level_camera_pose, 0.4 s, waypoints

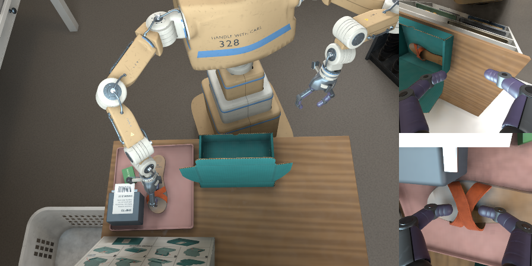R -323 1399 398, -1 98 -21, 1 21 98, 37, tips 0 -27 130, 0 27 131. L 253 1200 644, -28 93 -25, 91 34 23, 58, tips 0 38 136, 0 -38 138. Base. Camera 2155, -10 90 42, 99 11 0
R419850349499598479501521598037t500500500i500500500 L563800411472593475591534523058t500500500i500500500 B500500500

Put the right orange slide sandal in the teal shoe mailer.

R419849349499598479501521598035t500502500i500497500 Lt500499500
